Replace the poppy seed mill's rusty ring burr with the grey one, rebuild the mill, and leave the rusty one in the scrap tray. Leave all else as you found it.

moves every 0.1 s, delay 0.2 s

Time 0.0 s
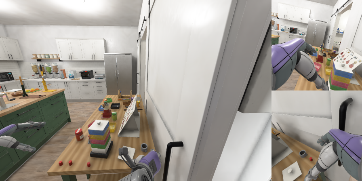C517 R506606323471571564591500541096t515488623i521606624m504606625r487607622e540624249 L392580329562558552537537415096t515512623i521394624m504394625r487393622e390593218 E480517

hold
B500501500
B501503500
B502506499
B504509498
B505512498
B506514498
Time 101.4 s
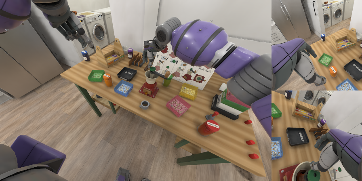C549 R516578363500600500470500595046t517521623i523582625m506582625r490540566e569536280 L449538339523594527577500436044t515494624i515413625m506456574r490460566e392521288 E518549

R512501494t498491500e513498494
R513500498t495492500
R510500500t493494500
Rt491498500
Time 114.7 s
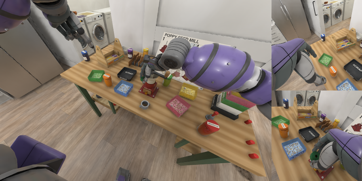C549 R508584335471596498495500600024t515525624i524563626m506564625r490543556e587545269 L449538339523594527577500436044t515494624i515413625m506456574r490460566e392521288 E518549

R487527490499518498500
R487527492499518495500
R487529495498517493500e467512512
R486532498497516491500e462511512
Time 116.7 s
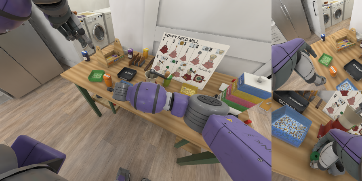C549 R495623330500600500556500583027t515523625i525564626m506566625r490543556e549566277 L449538339523594527577500436044t515494624i515413625m506456574r490460566e392521288 E518549

Rt500496500i500505500m500504500
Rt500491499i500512499m500510500r500498505
Rt500494500i499511499r500497506
Rt500498500r500498507
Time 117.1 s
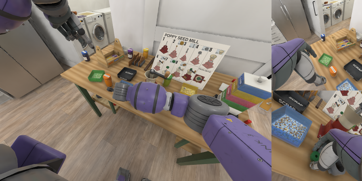C549 R495623330500600500556500583034t515520625i525568626m506569625r490543556e549566277 L449538339523594527577500436044t515494624i515413625m506456574r490460566e392521288 E518549

Rr500500505
hold
Rr500500502
hold
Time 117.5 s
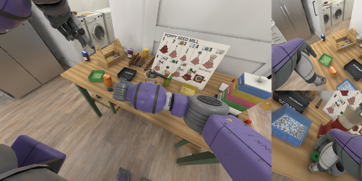C549 R495623330500600500556500583047t515516624i524578625m506577625r490540564e549566277 L449538339523594527577500436044t515494624i515413625m506456574r490460566e392521288 E518549

hold
R500495500
R500489500
R501480500502500503500
R502472500504500506500
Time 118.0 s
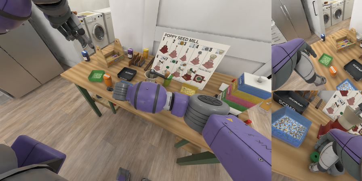C549 R495622330500600500556500583046t515516624i524578625m506577625r490540566e550565277 L449538339523594527577500436044t515494624i515413625m506456574r490460566e392521288 E518549

R505461502506499510500
R509455504507499512500e531486500
R512452507508499512500e533483499
R514452510507498511500e530484498
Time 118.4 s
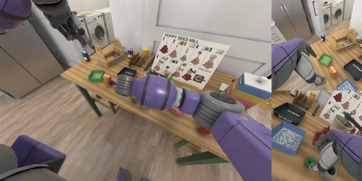C549 R496608331489599507555500583046t515516624i524578625m506577625r490540566e556563277 L449538339523594527577500436044t515494624i515413625m506456574r490460566e392521288 E518549

R516453513505498509500e525483498
R518455517503498506500e519481499
R521457522501498502500e514477501
R523464525499498498500e508476503
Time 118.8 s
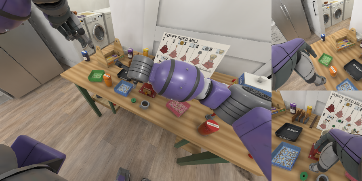C549 R502587336475595516553500585046t515516624i524578625m506577625r490540566e569555277 L449538339523594527577500436044t515494624i515413625m506456574r490460566e392521288 E518549

R527473529497499495500e504476504
R532482531495499492500
R531495527495499491500
R527507520496499492500
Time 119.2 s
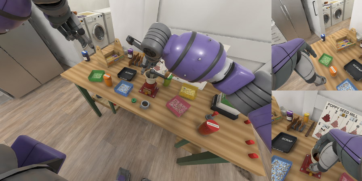C549 R513574347478597513551500586046t515516624i524578625m506577625r490540566e573545278 L449538339523594527577500436044t515494624i515413625m506456574r490460566e392521288 E518549

R517517511497500494500
R507521505499500497500
R501520501
R500516500
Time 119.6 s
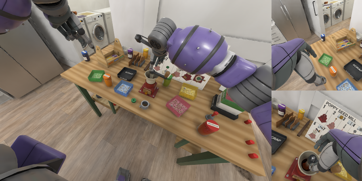C549 R523577354488599506550501587046t515516624i524578625m506577625r490540566e572542278 L449538339523594527577500436044t515494624i515413625m506456574r490460566e392521288 E518549

R499509500
hold
hold
R500500499t500502500i500499500m500499500
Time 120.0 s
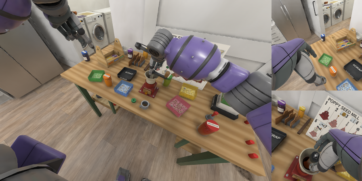C549 R523583354488599507550500587046t515516624i524578625m506577625r490540566e572546278 L449538339523594527577500436044t515494624i515413625m506456574r490460566e392521288 E518549

Rt500505500i500495500m500495500
hold
Rt500505500i500496500m500495500
Rt500505500i500496500m500495500
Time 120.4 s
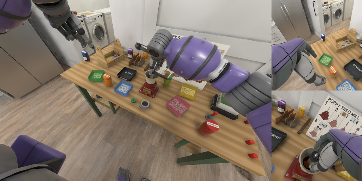C549 R523583354488599507550500587041t515519625i524575625m506574625r490540566e572546278 L449538339523594527577500436044t515494624i515413625m506456574r490460566e392521288 E518549

Ri500496500m500495500
Rt500505500i500496500m500495500
Rt500505500i500496500m500495500
Rt500500499i500496500m501500500
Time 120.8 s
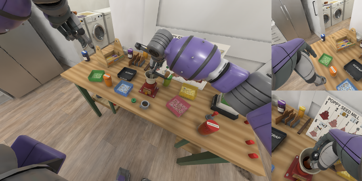C549 R523583354488599507550500587030t515524625i524570625m506568625r490540566e572546278 L449538339523594527577500436044t515494624i515413625m506456574r490460566e392521288 E518549

Rt500499500i500496501
Ri500496500
Rt501505499i500499499m499497499
Rt502518495i499493497m499491497r500500498
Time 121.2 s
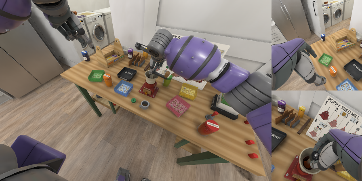C549 R523583354488599507550500587028t515524625i524565626m507568625r490540566e572546278 L449538339523594527577500436044t515494624i515413625m506456574r490460566e392521288 E518549

Rt503527491i498489496m499487495r500500497
Rt502524492
Ri498488497r500500497
Rr500500497
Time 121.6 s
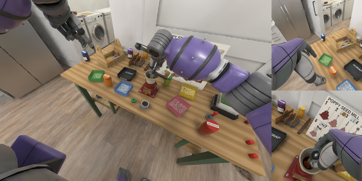C549 R523583354488599507550500587024t515527624i524565625m506566625r490540563e572546278 L449538339523594527577500436044t515494624i515413625m506456574r490460566e392521288 E518549

hold
Rr500500497
hold
R499499501498500497500
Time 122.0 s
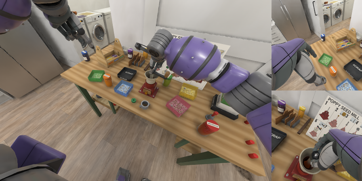C549 R523583354488599507550500587024t515527624i523565625m506566625r490540560e572546278 L449538339523594527577500436044t515494624i515413625m506456574r490460566e392521288 E518549

R498499502497500494500r500501498
R497497502496500492500
R497495501495500491500
R497493501495500491500t501523493r500501499e483485507
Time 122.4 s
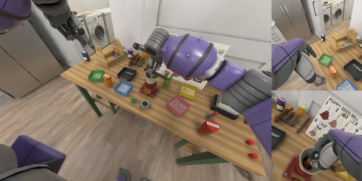C549 R523583354494600504550500587024t515527624i523565625m506566625r490541558e570545279 L449538339523594527577500436044t515494624i515413625m506456574r490460566e392521288 E518549

R497491501496500492500t502524492i498488496m500487495
R498488501497500494500t502528490i498486495m500485494r500501499
R499487500r500501499
R500486500t502523493i499489497m499488495
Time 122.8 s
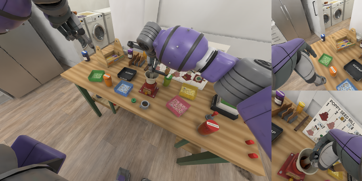C549 R522579354507600496550500586024t514527624i523564625m506566625r490542556e562538282 L449538339523594527577500436044t515494624i515413625m506456574r490460566e392521288 E518549

R501488499500500499500t503524492i498488496m499487494
R501492492t503528490i498487495m499485493
R502498483t504531488i498485494m500483492
R504509473500501500500t504533487
